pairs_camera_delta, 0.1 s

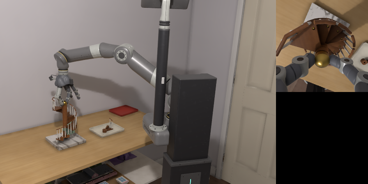R -457 59 1845, -4 96 29, 41 -25 88, 22, tips 0 -24 175, 30 110 169, 0 22 178, -30 109 169. Base. Camera 873, 4 -96 -29

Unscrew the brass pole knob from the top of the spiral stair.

position x=+0 y=-2 z=+0 rotation rx=+1.0 ry=-24.4 rz=-7.3 grip=-15 thumb thumb_x=+0 thumb_y=+21 thumb_z=-9 index index_x=+0 index_y=-4 index_z=+3 middle middle_x=+0 middle_y=-35 middle_z=-17 ring ring_x=+0 ring_y=-8 ring_z=+5
